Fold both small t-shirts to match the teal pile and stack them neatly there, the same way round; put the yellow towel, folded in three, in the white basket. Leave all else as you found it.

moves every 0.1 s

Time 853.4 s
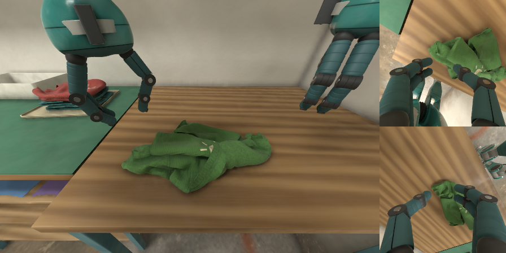C536 R555521303505600505444506417044t500469645i512530646m488530647e617457263 L473527299505600505586493551040t500529646i512472647m488472647e399457275 E500536

R474513505499483502500 L517511486500492499500
R474514504499484502500 L517511486499492499500
R474514505499484503500 L517512486499491499500
R474515505499484503500 L517512486500491499500
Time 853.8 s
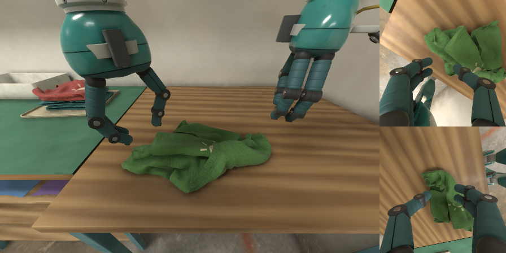C536 R544527305500600503466503406044t500469645i512530646m488530647e610462270 L481532293506600505578492562040t500529646i512472647m488472647e404460278 E500536

R475516504499484502500 L518512485500492499500
R475516504499483502500 L517513486499492499500
R477514504499485502500 L514512488499493499500
R481512503499488502500 L512510490500494499500
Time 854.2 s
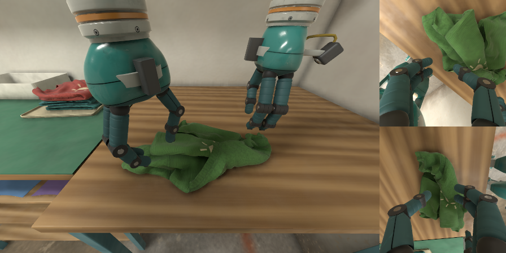C536 R533533307497600501490501401044t500469645i512530646m488530647e602467275 L488537287507600505570492571040t500529646i512472647m488472647e410464281 E500536

R486510502500491502500 L509507492500496500500
R491507502500494501500 L507505494500497500500
R495504501500497501500 L504502497
hold
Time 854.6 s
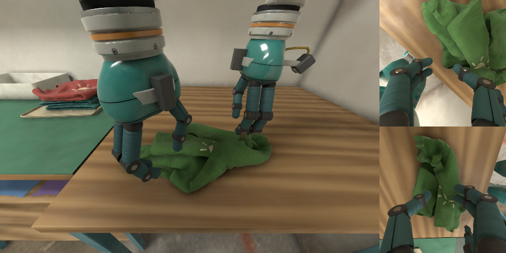C536 R529537308495600500500500400044t500469645i512530646m488530647e599470277 L491539285507600506567491574040t500529646i512472647m488472647e413467282 E500536

hold
hold
R500501501499499500500t500502500i500499500m500498500 L501502500500499500500t500497499i500502499m500502499
R501503502498497499500t500507499i500495499m500495499 L502504499t500492498i500506499m500506499
R501506503497496498500t500502500i500498500m500498500 L503507498t500497499i500502499m500502499
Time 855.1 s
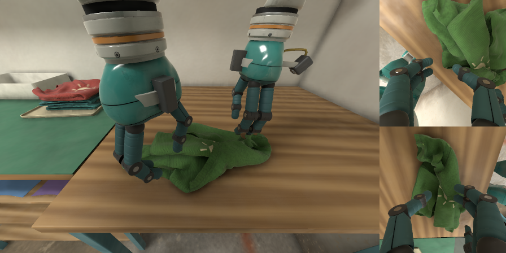C536 R529537308495600499502499400041t500471645i512529646m488528646e599470277 L491540284507600506566491574036t500527645i512474646m488474646e413467282 E500536

R501508504496495498500t500507499i500494499m500494499 L504509498501499500500t500492498i500506499m500506499
R501510504496494498500t500498501i500501501m500501501 L505511498t500502501i500499501m500499501
R502511504495493498500 L506512497501498500500m500499501
R502512504494492498500 L505513497e507506501
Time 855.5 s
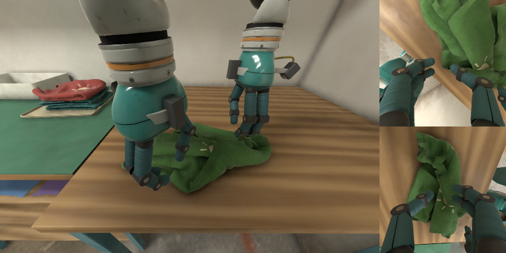C536 R529541310499600492510492401037t500473645i512527647m488527647e595472279 L493544283507600507565490575031t500524645i512476646m488476646e416470283 E500536

R502512505495492498500i500501500m500501500 L504513498501498499500e505505501
R501512503495492498500 L503513499501498499500e504507500
R501513502495492497500 L502514498501498500500
R500511502497495498500 L501513500
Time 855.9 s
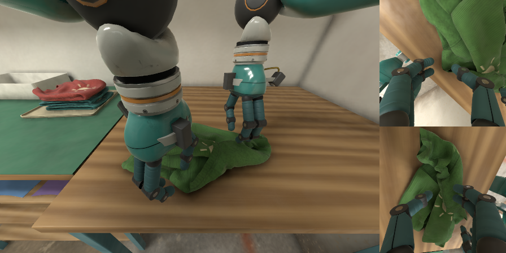C536 R530547311503599484522484404039t500471646i512528647m488527647e590475281 L495550283507599508563489577034t500526645i512475647m488475647e418473283 E500536

R500512500498498499500 L500514500
R500512500 L500514500
R500512500 L500513500
R500511500 L500512500
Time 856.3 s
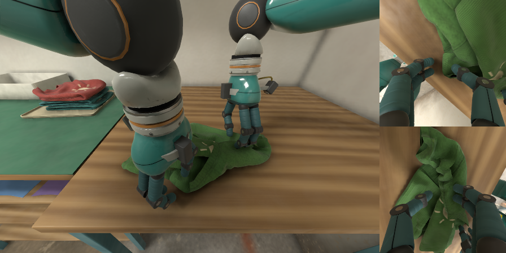C536 R530552311504598482523482404039t500471646i512528647m488527647e588478281 L495556283507599509563489577034t500526645i512475647m488475647e419477283 E500536

R500509500e499501500 L500510500
R500506500 L500508500
R500504500 L500505500
L500505500
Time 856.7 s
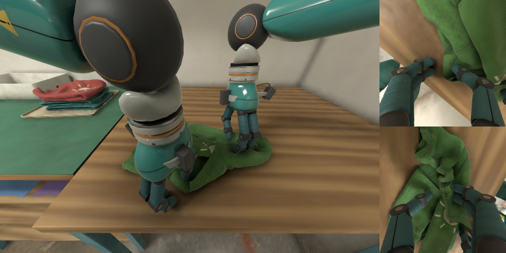C536 R530555311504598482523482404039t500471646i512528647m488527647e588479281 L495559283507599509563489577033t500526645i512476646m488476646e419479283 E500536

hold
R500500501
Lm500498501
Li500498501
hold
R500499501
R500499502
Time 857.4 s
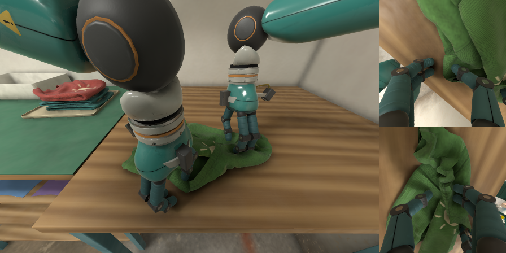C536 R530555311504598482523482404039t500471646i512528647m488527647e588479281 L495559283507599508563489577033t500526645i512476646m488476646e419479283 E500536

Li500498501m500497501
Lm500497502
Li500497502
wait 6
Lm500497501
Li500497501
hold
hold
Lm500496501
hold
Lm500496502
hold
R500500500t500506500i500495500m500495500 L500505500t500495500i500504500m500504500
R500501499498499500500 L501505501501500499500i500505500m500505500
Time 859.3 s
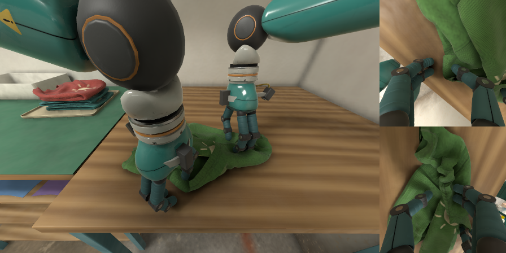C536 R530555311504598482523482404038t500472646i512527647m488527647e587479281 L495559283507599508563489577033t500525645i512475646m488475646e419479283 E500536

R500502498497499499500i500495500m500495500 L502505502502500498500
R501502498497500499500t500506500i500495500m500494500 L502505504503500498500t500495500i500505500m500504500
R501501499t500506500i500495500m500495500 L502505504503499498500t500496500i500504500m500504500
R501500499499500500500i500495500m500494500 L502505504503499497500t500496500i500504500
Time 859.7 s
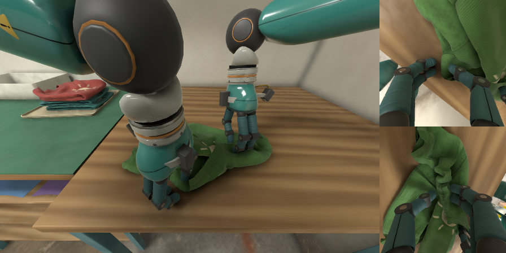C536 R530555310505598479523478405024t500480646i512521647m488520647e586480282 L496559283508599511562486577022t500519645i512480646m488480646e419480283 E500536

R500499498t500506500i500495500m500494500 L502505504503500497500t500495500i500503501m500503501
R500499498t500506500i500495500m500494500 L502504504504500497500i500503501m500503501
R501500498t500506500i500495500m500494500 L502504504504500497500t500496500i500503501
R501500498t500506500i500495500m500494500 L502504504t500496500i500503501m500503501
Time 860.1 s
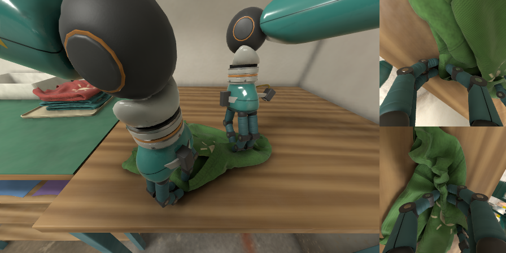C536 R530555309505598478524478405011t500486646i512516647m488514647e587480281 L497559285512598515562480576013t500514645i512485646m488484646e418480282 E500536

Rt500506500i500495500m500494500 Lt500496500i500503501m500503501
R501500499t500506500i500495500m500494500 L501504503t500496500i500503501
R501500499t500506500i500494500m500494500 L501503503t500496500i500503501m500503501
Rt500506499i500494499m500493499 L501503502t500495500i500503501m500503501
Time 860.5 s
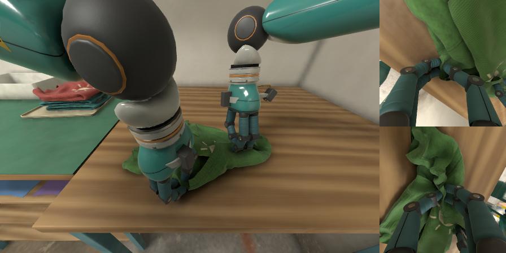C536 R531555309505598479524478405001t500492646i512511647m488509648e588480281 L497559285513598516562480576004t500510645i512489646m488488646e418481282 E500536

R500500501t500507499i500493499m500492499 Lt500495500i500504501m500503501
Rt500503499i500493499m500492499 Lt500495500i500504500m500504500
Ri500492499m500496498 Lt500495500i500504500m500504500
Rt500510496i500493497m500491496 Li500505500m500504500
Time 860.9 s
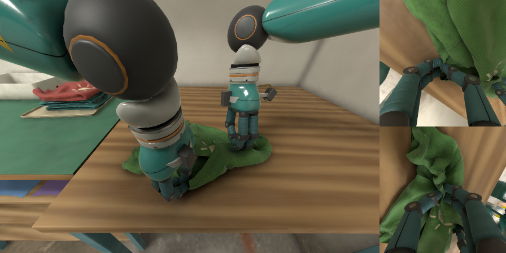C536 R531555309505598478523478405000t500490648i512509648m488507649e588480281 L497559286513598516562479576000t500506646i512492647m488492646e418481282 E500536

Rt500522490i500486493m500484492 Lt500499499m500504500
R500501500t500530482i500479488m500476487 Li500503500m500505500
Rt500532480i500476487m500474486 Li500500499m500506500
Lm500506500
Lt500492497i500505498m500504498
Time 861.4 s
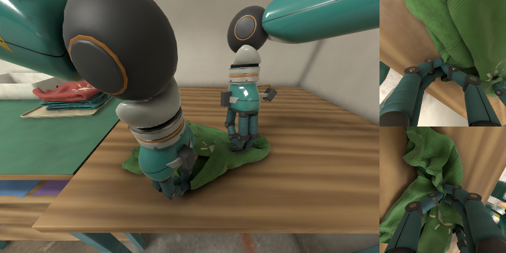C536 R531555309505598478524478405000t500493647i512508647m488507648e588480281 L497559285513598516562479576000t500508646i512493646m488496647e418481282 E500536

Lt500482491i500513495m500511494
Lt500473484i500520490m500518489
Lt500472482i500521489m500520488
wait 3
R500501500
hold
hold
R500498500 L499499500
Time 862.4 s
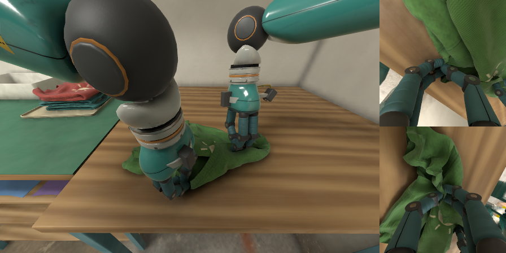C536 R531555309505597478523478405000t500493647i512508647m488507648e588480281 L497559286513598516562479576000t500504645i512495646m488497646e418481282 E500536

R500495500 L499496500
R500491500 L499491501t500475484
R500489499 L499486501
R500486499 L499483501
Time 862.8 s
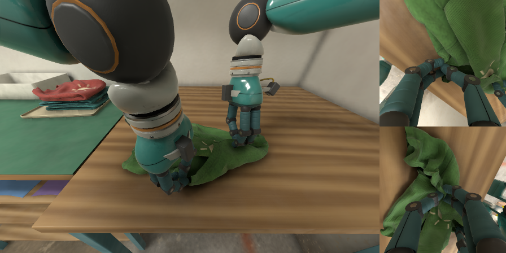C536 R531550308505598479523478405000t500494647i512507647m488507648e588478281 L497555286513598516562479576000t500504645i512495646m488497646e417479282 E500536

R500484500 L499481502
R500483500501502501500 L498481502499499501500
R501483499503503501500 L497481503498498501500e499484502
R501483497505504502500 L497481503497497501500
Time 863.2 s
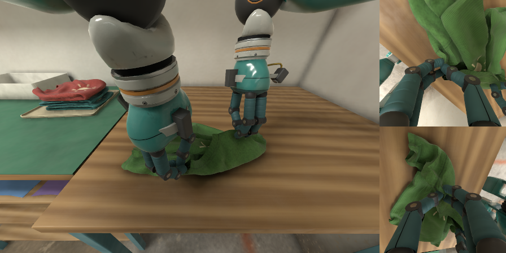C536 R531543308504598482521481404000t500494647i512507647m488507648e591474281 L496546287512598515560481578000t500504645i512495646m488497646e416473283 E500536

R502484496506504502500 L496481504497497502500
R502484495506505503500 L495481505497497502500
R503484494506505503500 L494481505496497502500
R504484493506505503500e516487492 L492482505496496502500
